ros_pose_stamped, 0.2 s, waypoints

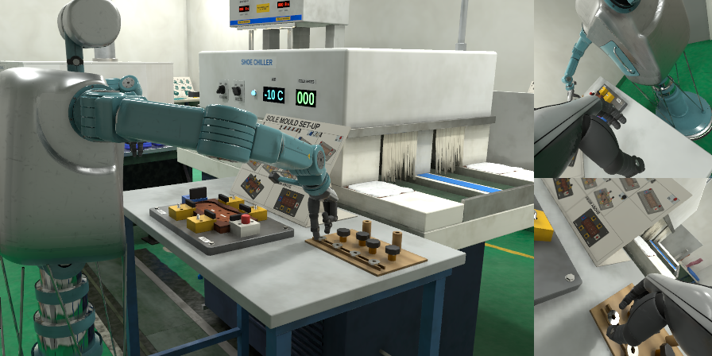R 538 -372 36, 0 0 -100, 94 34 0, 20, tips 15 22 125, 15 71 126, 6 44 74. L 315 321 153, 0 0 -100, 18 98 0, 64, tips 15 -7 124, 21 -87 126, 4 -86 125. Base. Camera -230 -1279 442, 54 81 -23, 83 -55 1
right_pose: {position: {x: 0.5384, y: -0.3718, z: 0.0355}, orientation: {x: 0.575, y: 0.818, z: 0.001, w: 0.001}}
right_gripper: {position: 0.0202}
right_thumb: {thumb_x: 0.0152, thumb_y: 0.0223, thumb_z: 0.1245}
right_index: {index_x: 0.0153, index_y: 0.0713, index_z: 0.1256}
right_middle: {middle_x: 0.0065, middle_y: 0.0436, middle_z: 0.0742}
left_pose: {position: {x: 0.3153, y: 0.3211, z: 0.1527}, orientation: {x: -0.088, y: -0.996, z: 0.001, w: 0.001}}
left_gripper: {position: 0.0644}
left_thumb: {thumb_x: 0.0150, thumb_y: -0.0069, thumb_z: 0.1244}
left_index: {index_x: 0.0211, index_y: -0.0866, index_z: 0.1257}
left_middle: {middle_x: 0.0039, middle_y: -0.0861, middle_z: 0.1252}
base: {forward: 0.0000, left: 0.0000, turn_left: 0.000}

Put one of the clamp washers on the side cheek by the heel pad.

right_pose: {position: {x: 0.5384, y: -0.3717, z: 0.0251}, orientation: {x: 0.575, y: 0.818, z: 0.001, w: 0.001}}
right_gripper: {position: 0.0149}
right_thumb: {thumb_x: 0.0152, thumb_y: 0.0278, thumb_z: 0.1245}
right_index: {index_x: 0.0153, index_y: 0.0663, index_z: 0.1257}
right_middle: {middle_x: 0.0065, middle_y: 0.0431, middle_z: 0.0741}
left_pose: {position: {x: 0.3152, y: 0.3208, z: 0.1530}, orientation: {x: -0.088, y: -0.996, z: 0.001, w: 0.001}}
left_gripper: {position: 0.0646}
left_index: {index_x: 0.0212, index_y: -0.0870, index_z: 0.1258}
left_middle: {middle_x: 0.0039, middle_y: -0.0857, middle_z: 0.1253}
base: {forward: 0.0001, left: 0.0001, turn_left: 0.000}
